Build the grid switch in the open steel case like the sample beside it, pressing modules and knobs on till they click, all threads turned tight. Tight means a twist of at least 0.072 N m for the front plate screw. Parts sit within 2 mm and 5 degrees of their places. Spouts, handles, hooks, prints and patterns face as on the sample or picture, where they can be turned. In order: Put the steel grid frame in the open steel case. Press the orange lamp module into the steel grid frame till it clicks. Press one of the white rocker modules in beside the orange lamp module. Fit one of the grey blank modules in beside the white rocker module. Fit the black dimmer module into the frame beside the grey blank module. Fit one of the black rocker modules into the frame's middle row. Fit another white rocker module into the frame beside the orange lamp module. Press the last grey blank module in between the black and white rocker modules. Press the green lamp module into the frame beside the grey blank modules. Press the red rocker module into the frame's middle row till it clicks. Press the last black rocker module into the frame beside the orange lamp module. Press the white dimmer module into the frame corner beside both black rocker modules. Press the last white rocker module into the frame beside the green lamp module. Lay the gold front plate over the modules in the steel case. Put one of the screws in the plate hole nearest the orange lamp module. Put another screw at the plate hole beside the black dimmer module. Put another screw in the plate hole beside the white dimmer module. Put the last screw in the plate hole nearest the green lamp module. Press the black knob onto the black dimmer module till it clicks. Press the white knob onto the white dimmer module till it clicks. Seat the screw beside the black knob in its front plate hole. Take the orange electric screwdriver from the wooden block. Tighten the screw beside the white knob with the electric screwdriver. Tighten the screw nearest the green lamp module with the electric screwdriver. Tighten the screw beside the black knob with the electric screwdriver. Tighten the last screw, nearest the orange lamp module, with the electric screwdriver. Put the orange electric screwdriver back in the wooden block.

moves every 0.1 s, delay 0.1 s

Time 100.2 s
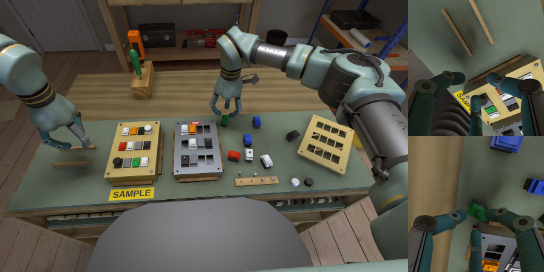C552 R518627372500600500476500403032t500476646i521512647m479512647e570561326 L410609327500600500493500600037t500527646i523486647m477486647e365546272 E496552

R501515498
R501510498
hold
R501501499
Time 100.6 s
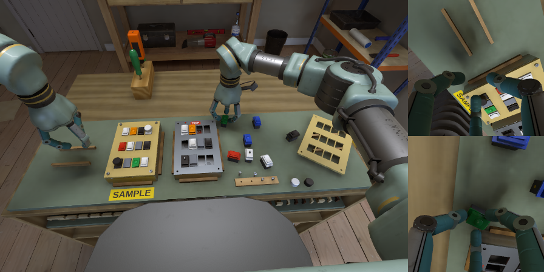C552 R518632372500600500475500403032t500476646i521512647m479512647e570563325 L410609327500600500493500600037t500527646i523486647m477487647e365546272 E496552

Rt500504500i496498500m504498500
Rt500505500
R501499499t500505500i495498500m505498500
Rt500503499i496498498m504498498
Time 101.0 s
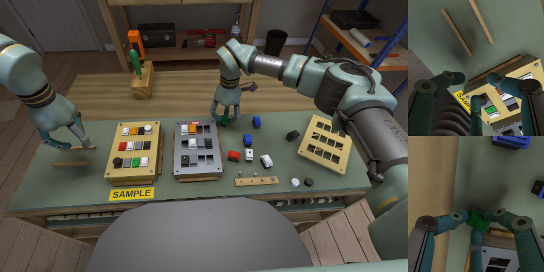C552 R518633372500600500475500403025t500480647i518510647m482510647e570563325 L410609327500600500493500600037t500527646i523486647m477486647e365546272 E496552

Rt500505497i492495496m508495496
Rt500507496i489494494m511494494
hold
hold
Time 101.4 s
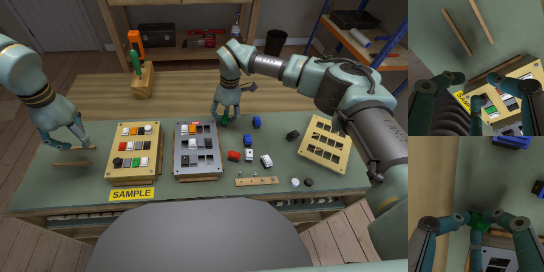C552 R518633372500600500475500403020t500483645i516509646m484509646e570564325 L410609327500600500493500600037t500527646i523486647m477486647e365546272 E496552

R501496499
R501486499
R501472498
R500457497
R498449492500499500500
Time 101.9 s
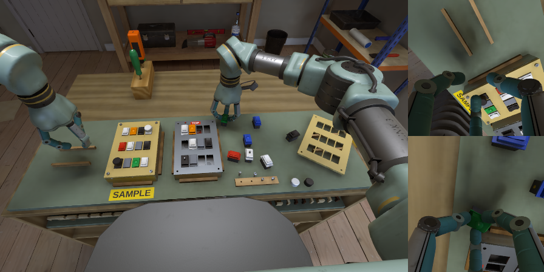C552 R518629372501600500475500403020t500483645i516509646m484509646e571560325 L410609327500600500493500600037t500527646i523486647m477487647e365546272 E496552

R490455476500496500500
R483467459501492500500e509486499
R476482444502488500500
R472491435502487500500
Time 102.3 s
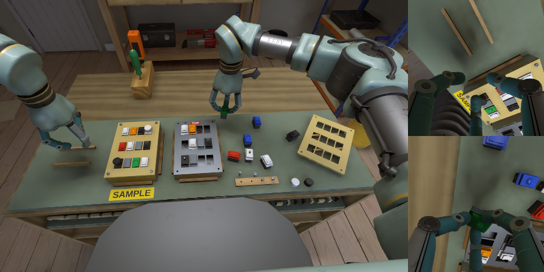C552 R516617367500600501478501402020t500483645i516509646m484509646e573553326 L410609327500600500493500600037t500527646i523486647m477486647e365546272 E496552

R470496432502486500500
R469497431502486500500
R470499431502486500500
R471500434502487500500
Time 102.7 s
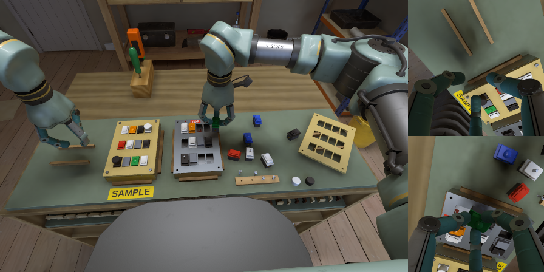C552 R507613348500600504492504400020t500483645i516509646m484509646e574552325 L410607327500600500493500600037t500527646i523486647m477487647e365545272 E496552

R475505443501488500500
R481510456501491500500
R488517471500494500500
R495520484
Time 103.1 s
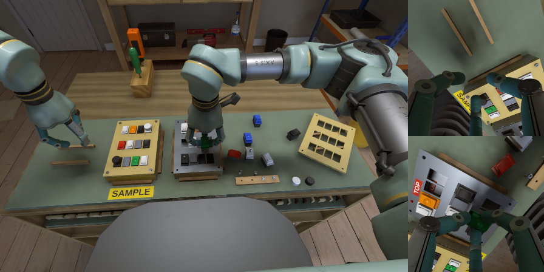C552 R498615329500600506506506400020t500483645i516509646m484509646e568554327 L410607327500600500493500600037t500527646i523486647m477486647e366545273 E496552

R498517492
R500510497
Rt500505498i489496495m511496495
hold
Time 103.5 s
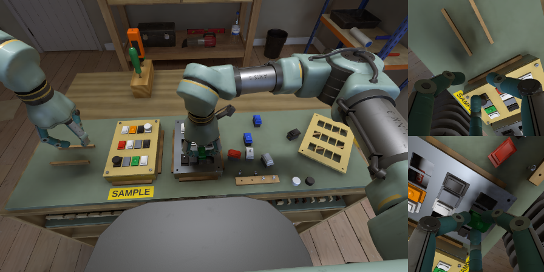C552 R497620326500600506508506400020t500483645i516509646m484509646e567558326 L410607327500600500493500600037t500527646i523486647m477486647e366545273 E496552

hold
R501499499500501500500
R502500499500502501500
R502502499
R502505499
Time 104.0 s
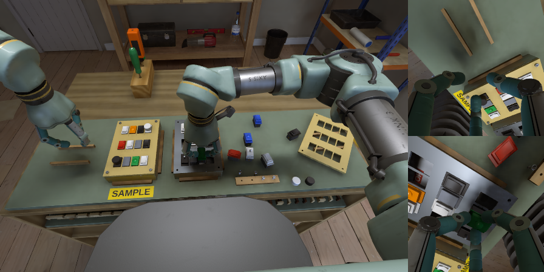C552 R497620326500600505507505400020t500483645i516509646m484509646e567558326 L410607327500600500493500600037t500527646i523486647m477486647e366545273 E496552

R501508499
R501510498
R501508499
hold
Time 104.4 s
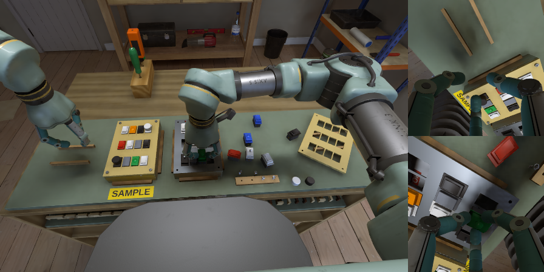C552 R497623326499600505506505400020t500483645i516509646m484509646e567560326 L410607327500600500493500600037t500527646i523486647m477486647e366545273 E496552

hold
R501501499
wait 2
R501500499t500503499i494498498m506498498
R501499499t500500501i499500500m501500500
Rt500498500i501501500m499501500
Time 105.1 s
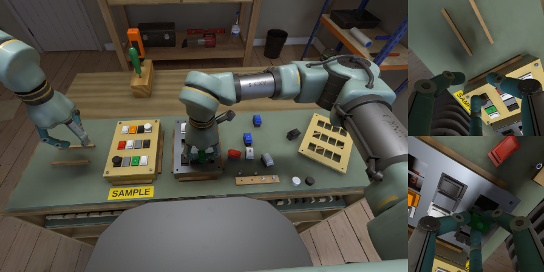C552 R497623326499600505506506400020t500483645i516509645m484509645e568560326 L410607327500600500493500600037t500527646i523486647m477486647e366545273 E496552

R501499499t500497500i502501500m498501500
Rt500496500i503502500m497502500
Rt500497500
hold
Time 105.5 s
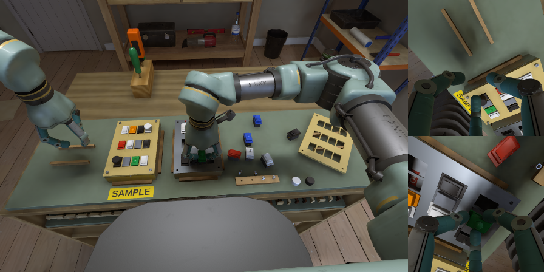C552 R497623326499600505506505400027t500479646i519510646m481510646e568560326 L410607327500600500493500600037t500527646i523486647m477486647e366545273 E496552

R501498499t500499500i501501500
R501493499t500498500i501501500m499501500
R501488499t500498501i501501501
R501483499t500498501i501501501m499501501
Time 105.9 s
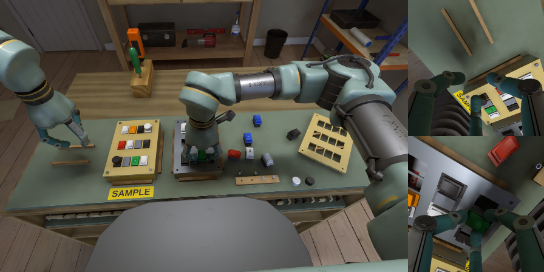C552 R497623326499600505506505400031t500477646i520511646m480511646e568559326 L410607327500600500493500600037t500527646i523486647m477486647e366545273 E496552

R501483499t500502501i497499501m503499501
R501487499497500499500t500504500i495498500
R501491499494500499500t500505500i495497500m505498500
R500495498t500505500i495497500m505497500
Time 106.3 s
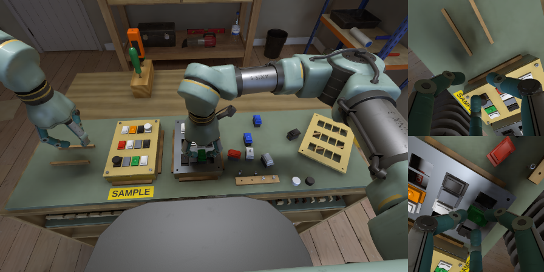C552 R497618326500600504506504400027t500479647i518510647m481511647e567557327 L410607327500600500493500600037t500527646i523486647m477486647e366545273 E496552

R500497497t500505500i495497500m505497500
Rt500505500i495497500m505497500
R501499496t500505500i495497500m505497500
R501500497t500505500i495497500m505497500
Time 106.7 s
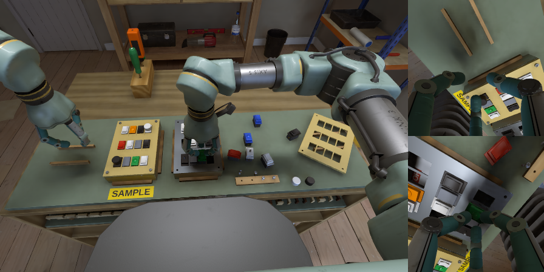C552 R497617326500600500506500400014t500485647i512507647m487508647e567557327 L410607327500600500493500600037t500527646i523486647m477486647e366545273 E496552

R501501497t500505500i495497499m505497499
R501505498t500505500i494497499m505497499
R501509499t500505500i495497500m505497500
R501512499t500505500i496498500
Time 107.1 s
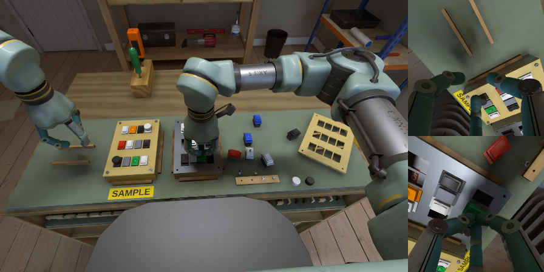C552 R497618325500600500506500400001t500491647i507504647m492504647e567558327 L410607327500600500493500600037t500527646i523486647m477486647e366545273 E496552

R501513499t500503499i496498498m503498498
R501514499t500506497i492495495m508496495
R502517500t500509495i488492493m512493493
R501516500i488492492m512493493
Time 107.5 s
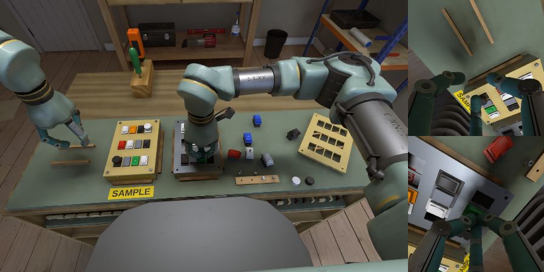C552 R497622325500600500506500400000t500493647i506504647m493504647e567560327 L410607327500600500493500600037t500527646i523486647m477486647e366545273 E496552

R502518500i489492493m511493493
R502518500t500509495i488492492m512493492
Ri487491492
hold
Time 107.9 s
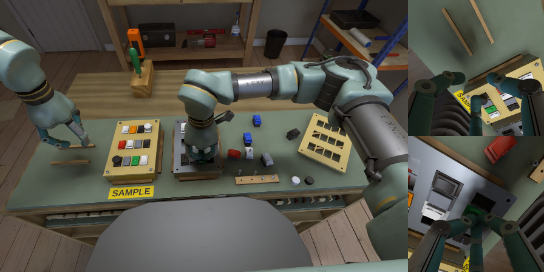C552 R497624326500600501506501400000t500493647i506505647m494504647e567561327 L410607328500600500493500600037t500527646i523486647m477486647e366545274 E496552

hold
R501504500
R501496500i487491493
R501489500t500502497i494495495m505496495
R502482500t500500499i498498498m502498498
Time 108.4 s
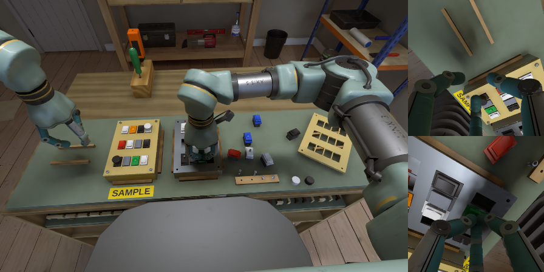C552 R497623325500600500506500400000t500493646i506504647m494504646e567560327 L410607327500600500493500600037t500527646i523486647m477486647e366545273 E496552

R505478500500498500500t500488500i510505499m490506500
R509479500500494500500t500483501i516509501m485509501
R512485501500488500500i514508501
R513490502500482500500
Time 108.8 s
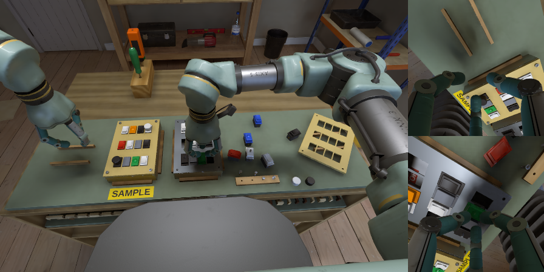C552 R498617326500600500510500401028t500477647i518511647m482511647e569556326 L410607327500600500493500600037t500527646i523486647m477486647e366545273 E496552

R514495503500478500500
R516497503500476500500
R517498504500476500500
R518499504500475500500
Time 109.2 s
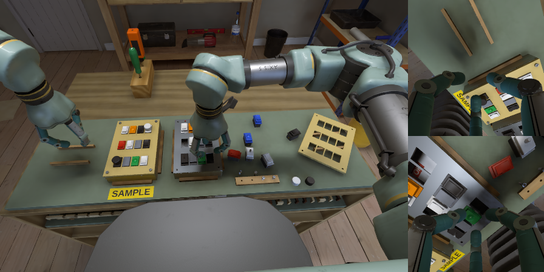C552 R503616327500600500534500406034t500475647i522512647m478512647e573553326 L410607327500600500493500600037t500527646i523486647m477486647e366545273 E496552

R518499504500475500500
R518499504500475500500
R519499504500475500500
R518499504500475500500
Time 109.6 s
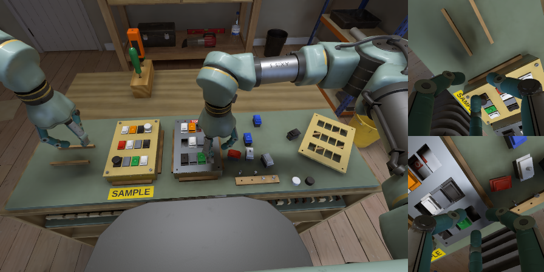C552 R508616329500600500557500418034t500475647i522512647m478512647e577550325 L410607327500600500493500600037t500527646i523486647m477487647e366545273 E496552

R519499504500475500500
R518498504500475500500
R519498504500476500500
R519499504500476500500
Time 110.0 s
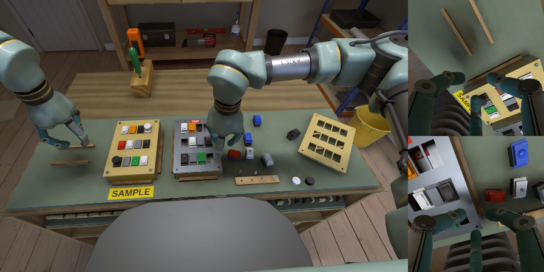C552 R513616330500600500576500435034t500475647i522512647m478512647e582547323 L410607327500600500493500600037t500527646i523486647m477486647e365545273 E496552

R518499504500476500500
R517500503500475500500
R515501503500475500500
R514503503500476500500
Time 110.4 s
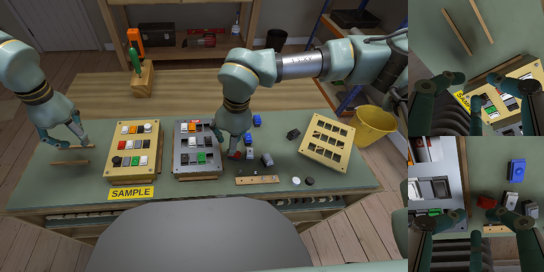C552 R517617331500600500589500454034t500475647i522512647m478512647e586546322 L410607327500600500493500600037t500527646i523486647m477486647e365545273 E496552

R513508502500482500500
R511513502
R508512501500495500500
R505508500
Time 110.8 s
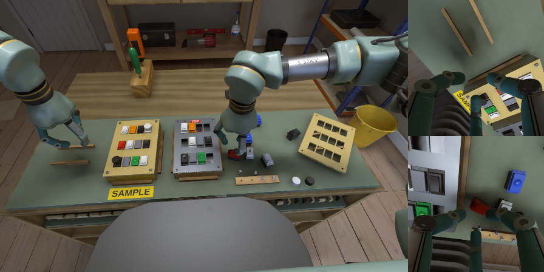C552 R521620332500600500596500472034t500475647i522512647m478512647e589546320 L410607327500600500493500600037t500527646i523486647m477486647e365545273 E496552

hold
hold
hold
R501508499500499501500t500498500i502501500m498501500
R501516499
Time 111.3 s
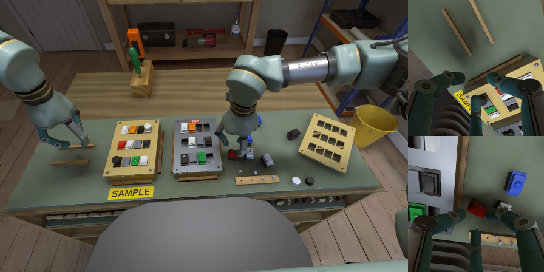C552 R522621333501600500596500472034t500475647i522512647m478512647e589547320 L410607327500600500493500600037t500527646i523486647m477486647e365545273 E496552

R502522498
R502522498500499500500
R501519499
R501516499
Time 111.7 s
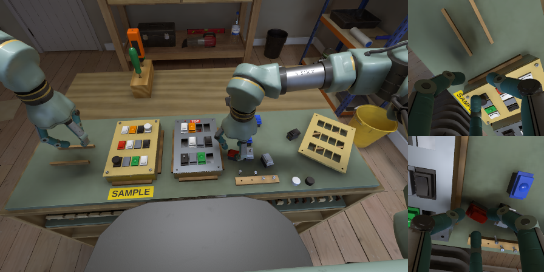C552 R522627332500600500596500474038t500473647i523513647m477513647e589551320 L410607327500600500493500600037t500527646i523486647m477486647e365545273 E496552

R501511499
hold
hold
Rt500505500i496498500m504498500
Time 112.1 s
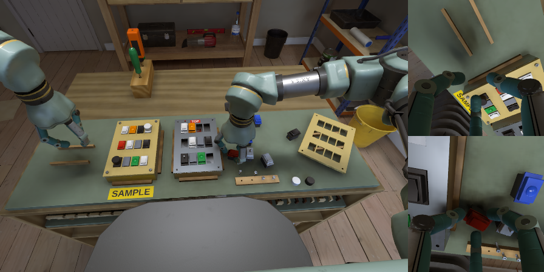C552 R522631332500600500597500474038t500473647i523513647m477513647e589553321 L410607327500600500493500600037t500527646i523486647m477486647e365545273 E496552

Rt500506500i495497500m505497500
Rt500506500i495497500m505497500
Rt500505500i495497500m505497500
Rt500504499i495497498m505497498
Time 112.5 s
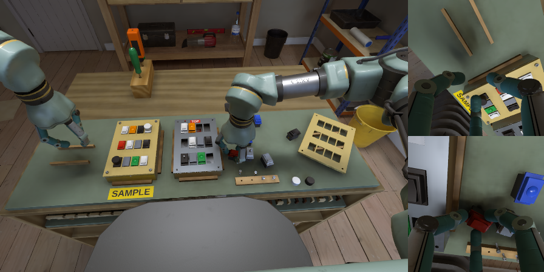C552 R522631332500600500597500474027t500479647i519511647m481511647e589553321 L410607327500600500493500600037t500527646i523486647m477486647e365545273 E496552

Rt500502500i497499500m503499500
Rt500504499i495497498m505498498
Rt500507497i491495496m509495496
Rt500508496i488494494m511494494
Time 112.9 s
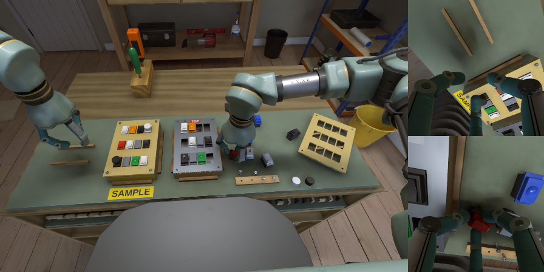C552 R522631332500600500597500474023t500481647i517510647m483510647e589553320 L410607327500600500493500600037t500527646i523486647m477486647e365545273 E496552

Rt500505498i491496496m509495496
R500497499t500504498i491496496m509496496
R500486499t500505498i489495495m510495495
R500473499m511495495
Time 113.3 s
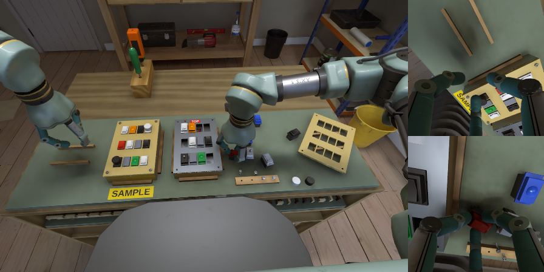C552 R522631332500600500597500474020t500484646i516508646m484508646e589553321 L410607327500600500493500600037t500527646i523486647m477486647e365545273 E496552

R499459499t500506497
R498453499
R494458500500504500500
R489467501500509500500
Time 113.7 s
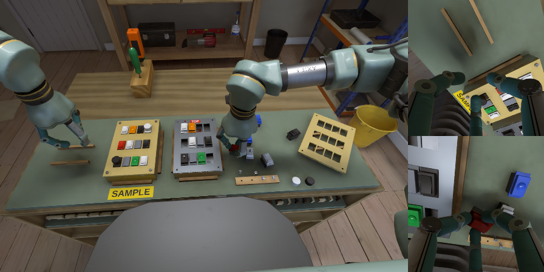C552 R521620332500600500596500474019t500484645i516508646m484508646e589545320 L410607327500600500493500600037t500527646i523486647m477486647e365545273 E496552

R484480503500516500500
R480488504501521501500
R477494505501524501500
R475497505501525501500
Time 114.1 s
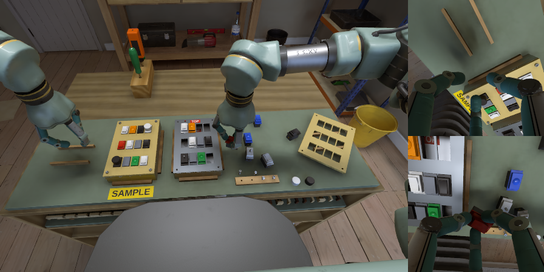C552 R517613334500600500591500459019t500484645i516508646m484508646e585543322 L410607327500600500493500600037t500527646i523486647m477486647e365545273 E496552

R473498505501525501500
R472499505501525501500
R472499505501525501500e474511508
R473499505502526501500m512496495e472513508
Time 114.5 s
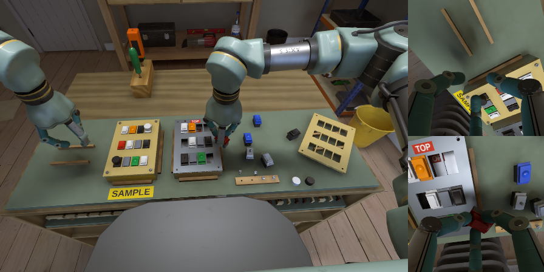C552 R508613335499600501577501437019t500484645i516508646m484508646e577545325 L410607327500600500493500600037t500527646i523486647m477486647e365545273 E496552

R473499505502526501500e472510507
R473498505502526501500e473508506
R473499505501525501500e472508506
R473499505501525501500
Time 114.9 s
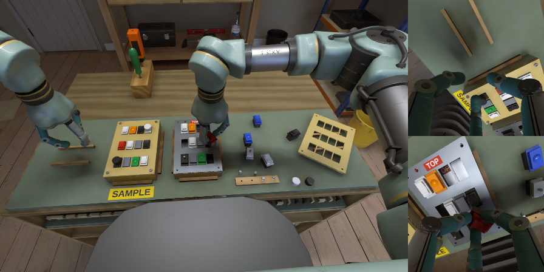C552 R500613337499600503557503418019t500484645i516508646m484509646e569548326 L410607327500600500493500600037t500527646i523486647m477486647e365545273 E496552

R473497505501525501500
R473499505502525501500
R474500505501525501500
R474501505501525501500
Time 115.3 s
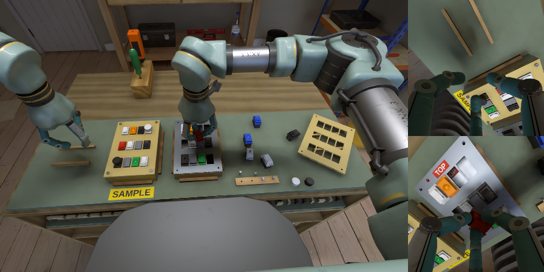C552 R491614339499600505534504406019t500484645i516508646m484509646e561551327 L410608327500600500493500600037t500527646i523486647m477486647e366545273 E496552

R477505504501522501500
R481509503501519501500
R487515502t500505498i488496494
R493519501501507501500
